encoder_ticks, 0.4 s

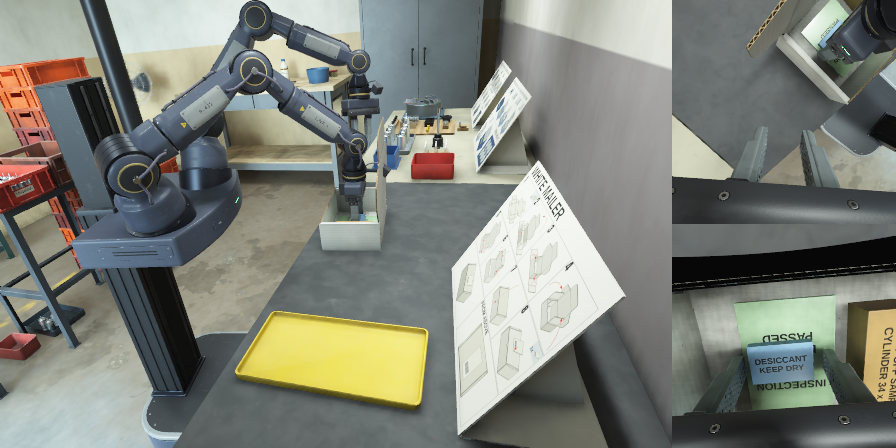R joints -40 76 -26 68 11 49 28, 531 64 24, 0 0 -100, -8 -100 0, 73. L joints -3 38 -13 77 -1 65 -63, 549 248 203, -1 -19 -98, -83 -54 11, 31. Torso joints 574. Base. Camera 609 -971 541, -12 88 -46, 99 9 -9
1594,2915,1755,2816,2169,2605,2366,73,2016,2477,1904,2924,2034,2789,1329,31,574,0,0,2048

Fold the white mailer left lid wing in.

1558,2835,1730,2840,2172,2666,2359,33,2173,2587,2073,2684,2152,2950,961,31,574,0,0,2048
